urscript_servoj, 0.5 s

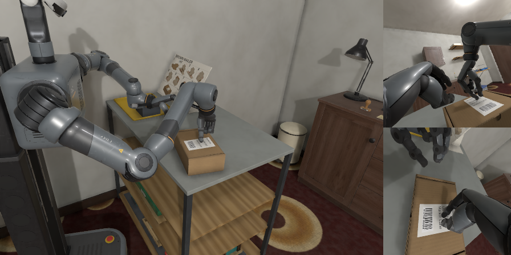R joints 48 19 -32 94 49 -97 -6, 582 -19 926, -13 -23 -96, 49 83 -27, 0, tips 15 36 123, 24 53 125, 6 44 74, -13 40 66. L joints 26 82 -43 143 156 41 -60, 512 95 990, 62 -53 -58, -68 1 -74, 18, tips 17 -29 124, 25 -64 125, 6 -64 124, -13 -40 67. Torso joints 620. Base. Camera 307 -894 1447, 23 86 -46, 97 -23 5
servoj([0.8365, 0.3329, -0.5616, 1.6349, 0.8568, -1.6873, -0.0998]) # right
rq_move(255) # right
set_thumb([0.015, 0.036, 0.123]) # right
set_index([0.024, 0.053, 0.125]) # right
set_middle([0.006, 0.044, 0.074]) # right
set_ring([-0.013, 0.040, 0.066]) # right
servoj([0.4577, 1.4385, -0.7586, 2.4988, 2.7238, 0.7135, -1.0536]) # left
rq_move(206) # left
set_thumb([0.017, -0.029, 0.124]) # left
set_index([0.025, -0.064, 0.125]) # left
set_middle([0.006, -0.064, 0.124]) # left
set_ring([-0.013, -0.040, 0.067]) # left
set_torso([0.620])
set_base([0.000, 0.000, 0.0000])

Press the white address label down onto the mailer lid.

servoj([0.8011, 0.3320, -0.5847, 1.6274, 0.8374, -1.6494, -0.1108]) # right
set_thumb([0.017, 0.045, 0.121]) # right
set_index([0.023, 0.045, 0.122]) # right
set_middle([0.006, 0.044, 0.073]) # right
set_ring([-0.013, 0.040, 0.065]) # right
servoj([0.2813, 1.5216, -0.5570, 2.5061, 2.6824, 0.6398, -1.0218]) # left
set_thumb([0.017, -0.028, 0.123]) # left
set_ring([-0.013, -0.040, 0.066]) # left
set_base([0.000, 0.000, 0.0008])
